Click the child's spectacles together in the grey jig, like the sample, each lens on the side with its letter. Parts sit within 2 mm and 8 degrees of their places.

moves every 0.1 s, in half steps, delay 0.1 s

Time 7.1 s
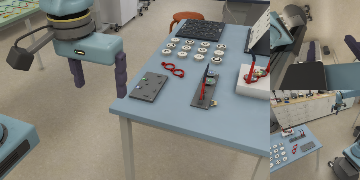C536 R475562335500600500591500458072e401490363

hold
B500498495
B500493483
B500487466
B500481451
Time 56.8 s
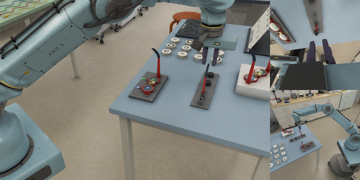C536 R554601417498600497591500459019e486533377

R500506500
R500516500
R499534498
R499550498
R500556498
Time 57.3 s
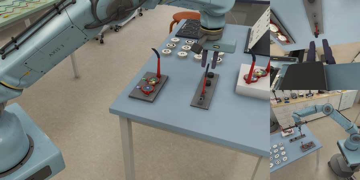C536 R554604417499600497591500459019e487534376

R500554498
R501540496
R503530497
R502518499
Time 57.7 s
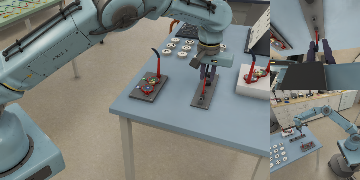C536 R554615416498600497591500459019e489538376

R502510499500500500481
hold
hold
R500500500
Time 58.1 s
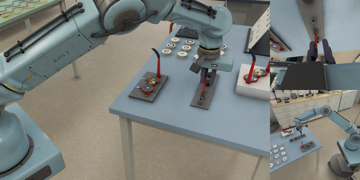C536 R554618416498600497591500459019e490539376

hold
hold
hold
hold
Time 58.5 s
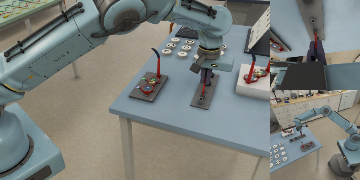C536 R554618416498600497591500459006e490539376

hold
hold
R500492500
R500484500
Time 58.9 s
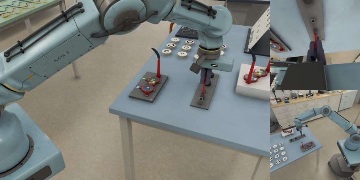C536 R554618416498600497591500459005e490539376

R501472502
R497466503500498500500
R481464503500482500500
R460468504502462500500
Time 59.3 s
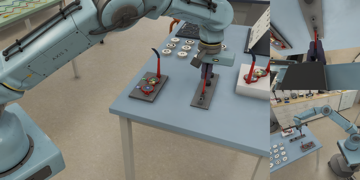C536 R554613416499600497591500459005e489537376

R432470507502436500500e467446467
R409474509502414500500e459440458
R396478510502400500500
R390482511504396501500
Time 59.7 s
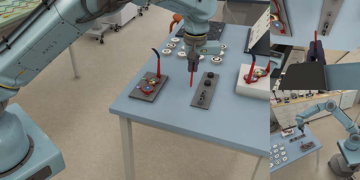C536 R540606418500600497600500504005e482526370

R392488509503398503500
R397494508501404502500
R415504509501420502500e477478476
R436510508501440502500e492490482
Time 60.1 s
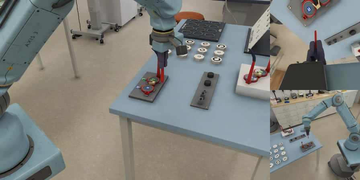C536 R517603420501600499568500573005e472515363

R462516505501462502500
R483516502501482502500
R494512500
R500506500500500500500
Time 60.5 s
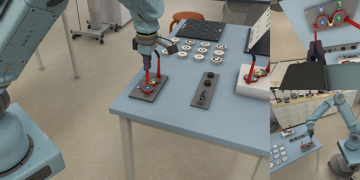C536 R507606421499600500542500591005e471514360

hold
hold
hold
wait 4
R500514502
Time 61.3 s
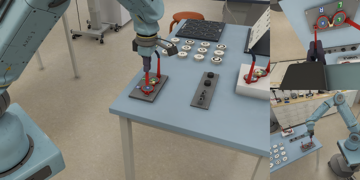C536 R507607421499600500542500591005e472514360

R499528504
R500530502
R500524500
R498518500
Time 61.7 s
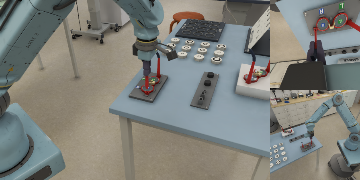C536 R507612421499600500542500591005e474516362

R500516500
R500514500
R500514500
R500520500
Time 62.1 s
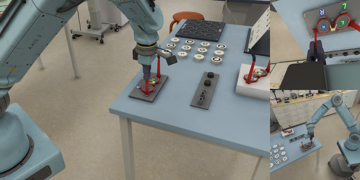C536 R507615421499600500542500591005e475517362

R500528500
R500534500
R500540500
R500542500
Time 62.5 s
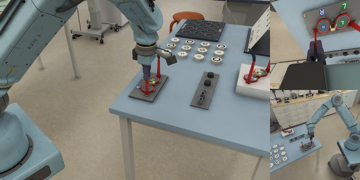C536 R507615421500600500542500591005e475517362

hold
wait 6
R500538498
R500530500
R500522498
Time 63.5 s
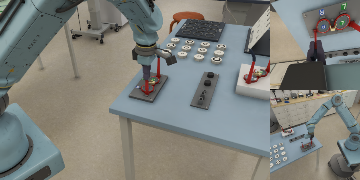C536 R507615421500600500542500591005e475517362

R500514498
R500510498
R500508498500498500500
hold
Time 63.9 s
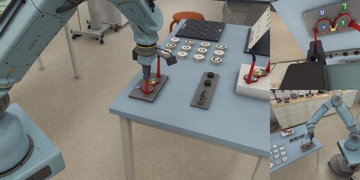C536 R507616421499600500542500591005e475517362

R500500502
R500502502
R500506500500500498500
R500508500
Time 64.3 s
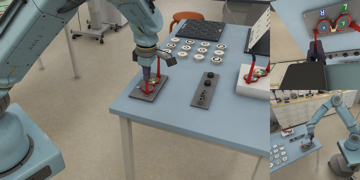C536 R507616421500600500541500591005e475518362

R500508500500500498500
R502510500500500498500
R502510500501500496500
hold
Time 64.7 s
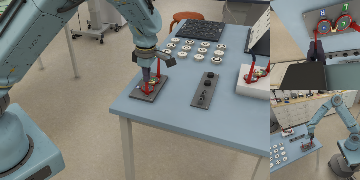C536 R506617421501600501541499591005e475518363

R502508500
R502508500502498499500
hold
R500508500500500500500
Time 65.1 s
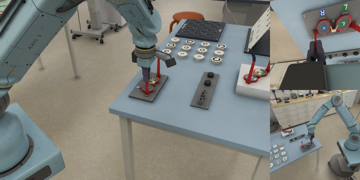C536 R506617421501600502540498591005e475517362

R500500500
hold
hold
hold
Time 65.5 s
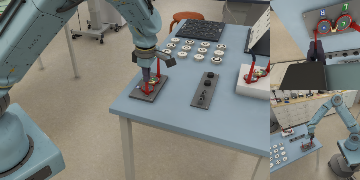C536 R506617421501600501541498591005e475517362

hold
hold
R500502500500500500510
hold
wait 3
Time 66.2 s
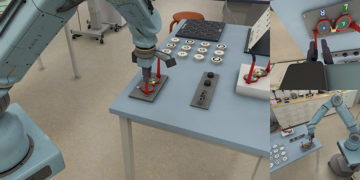C536 R506617421501600501541498591016e475517362

hold
R505496497
R508492492
R518486486
R529476485
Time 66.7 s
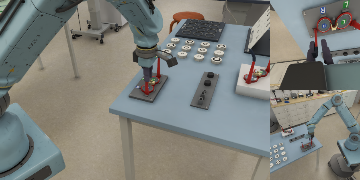C536 R508616420501600501540498591016e475517362

R543452478
R554430475500500500534
R554416475
R544420482
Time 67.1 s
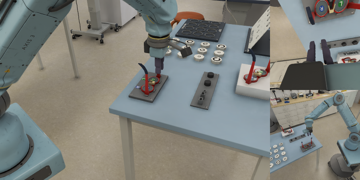C536 R518604415501600501541498591018e473515357

R528440489
R516466494
R507486498
hold
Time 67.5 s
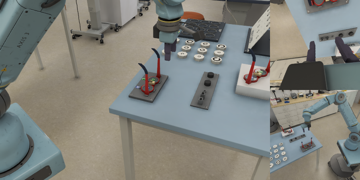C536 R523592413501600501541498591050e470513356

hold
hold
hold
hold
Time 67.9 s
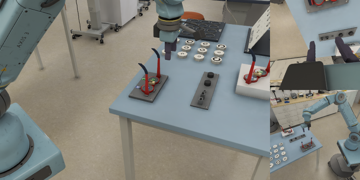C536 R523592413501600501541498591050e470513356

hold
hold
hold
hold
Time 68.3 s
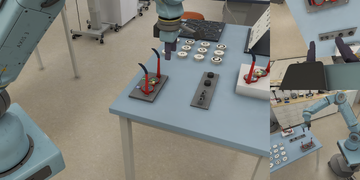C536 R523592413501600501541498591050e470513356

done
